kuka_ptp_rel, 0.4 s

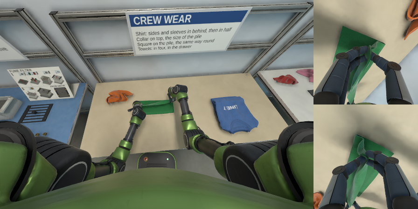R joints -6 16 80 20 -61 148, 621 -131 880, 0 0 -100, -83 -55 0, 0, tips 0 -8 144, 12 8 146, -12 7 146. L joints -17 -7 96 -51 -41 -112, 554 160 859, 42 4 -91, 83 38 40, 0, tips 0 10 144, 12 -3 145, -12 -2 145. Torso joints 715. Base. Head 0 60. Camera 100 0 1703, 49 0 -87, 0 -100 0

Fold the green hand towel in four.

R: PTP_REL {A1 0.20, A2 -4.33, A3 1.77, A4 0.67, A5 2.32, A6 -1.26}
L: PTP_REL {A1 -1.00, A2 -1.84, A3 -1.15, A4 -3.43, A5 0.95, A6 4.61}
